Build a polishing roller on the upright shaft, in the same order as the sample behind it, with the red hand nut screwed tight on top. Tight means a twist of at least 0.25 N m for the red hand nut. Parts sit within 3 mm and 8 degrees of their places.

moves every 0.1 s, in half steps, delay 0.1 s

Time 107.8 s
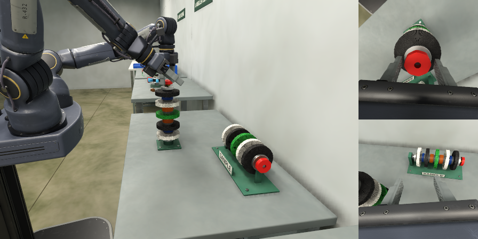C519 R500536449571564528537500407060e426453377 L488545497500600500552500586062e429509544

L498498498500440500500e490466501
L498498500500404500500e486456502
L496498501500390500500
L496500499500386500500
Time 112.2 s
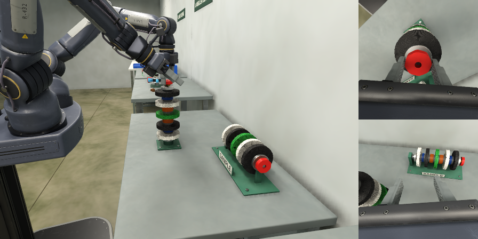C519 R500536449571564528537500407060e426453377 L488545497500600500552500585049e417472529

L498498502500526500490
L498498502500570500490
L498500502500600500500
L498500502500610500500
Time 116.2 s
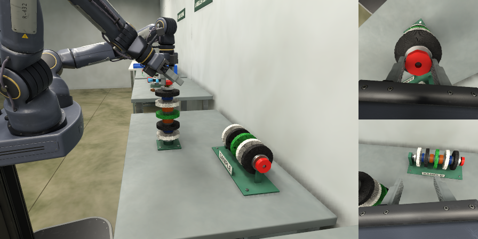C519 R500536449571564528537500407060e426453377 L488546497500600500552500586049e429508544

hold
hold
hold
hold
L496500499500494500500
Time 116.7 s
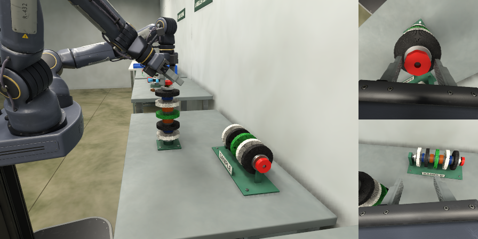C519 R500536449571564528537500407060e426453377 L488546497500600500552500586062e428508544

L496500499500458500500e494476499
L498498500500416500500e486454500
L498496500500392500500
L498498500500390500500
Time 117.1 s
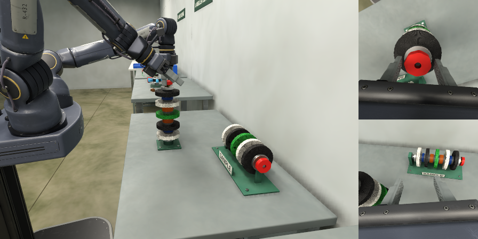C519 R500536449571564528537500407060e426453377 L488546497500600500532500595062e427503544

L498500500500388500500
L498498500500386500500
L498498500500390500500
L498498500500390498500
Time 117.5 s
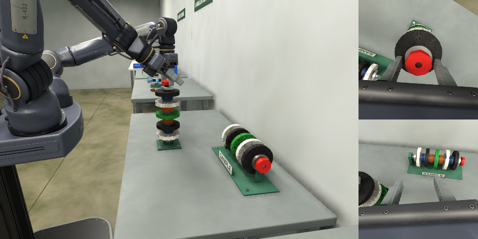C519 R500536449571564528537500407060e426453377 L488546497500600500442499582062e426499544

L498498500500386498500
L496498499500386500500
L496498499498388500500e498492498
L498498500500386500500
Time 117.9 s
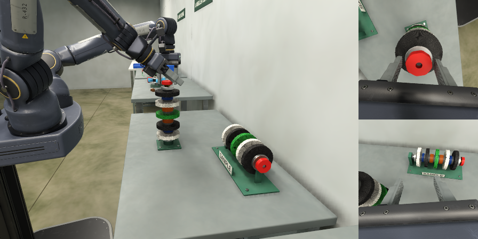C519 R500536449571564528537500407060e426453377 L488546497500600500401500513062e425496543

L498498502500388500500
L498498500500388500500
L498500500500388500500
L498498502500388498500e496488497
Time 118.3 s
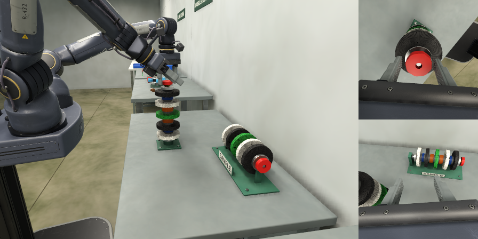C519 R500536449571564528537500407060e426453377 L488546497500600500418500443062e424493542

L496498499500386498500
L496498499500390500500
L498498500500388500500
L498498500500388500500
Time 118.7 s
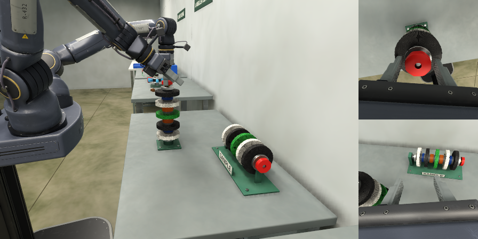C519 R500536449571564528537500407060e426453377 L488546497500600500498500400062e423489541

L498500502500388500500
L498498502500390500500e497488494
L498498500500386500500
L498498500500388500500
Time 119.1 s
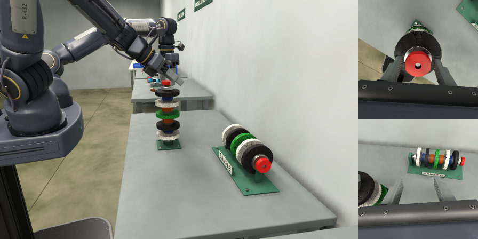C519 R500536449571564528537500407060e426453377 L488546497500600500565500424062e422485540

L498498500500390500500
L498498500500388500500
L498498500500388500500
L498498500500390500500
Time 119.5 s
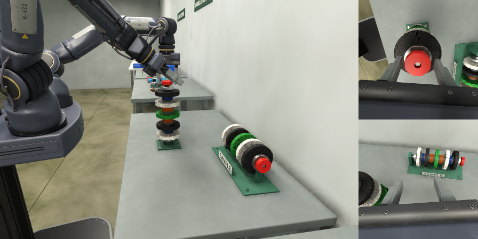C519 R500536449571564528537500407060e426453377 L488546497500600500600500507062e420481537

L496498499500418500500e499492494
L498498502500448500500
L498500502500464500500
L498500500500468500500
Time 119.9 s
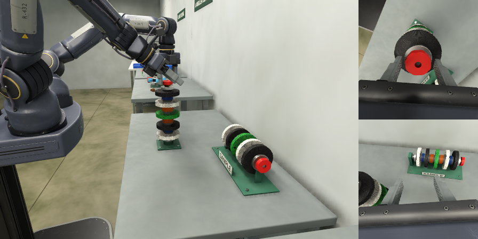C519 R500536449571564528537500407060e426453377 L488546497500600500577500564062e420479535

L496498499500470500500
L496498499500470500500e496484483
L496498499500470500500e487460458
L498498500500482500500e489464460
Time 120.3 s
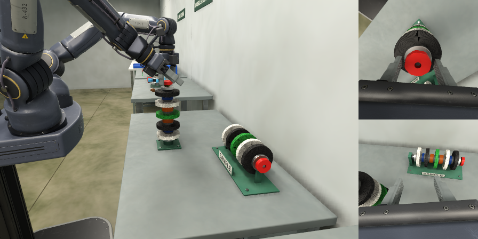C519 R500536449571564528537500407060e426453377 L488546497500600500560500580062e419476533

L500496500500494498500
hold
L498498502500500500460
L496498501500500500460
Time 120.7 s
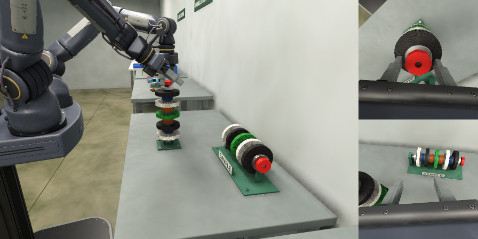C519 R500536449571564528537500407060e426453377 L488546497500600500553500585062e417472528

L496498499500500500460
hold
hold
L498500502500500500460
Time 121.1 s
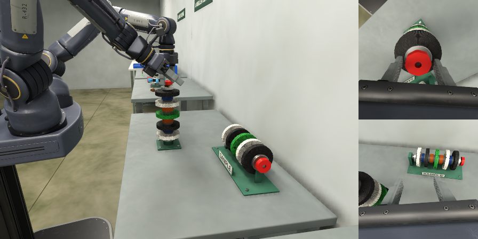C519 R500536449571564528537500407060e426453377 L488546497500600500553500585060e417471528

L498500502500508500490
L498500502500546500490
L498500502500588500490
L498500502500608500500
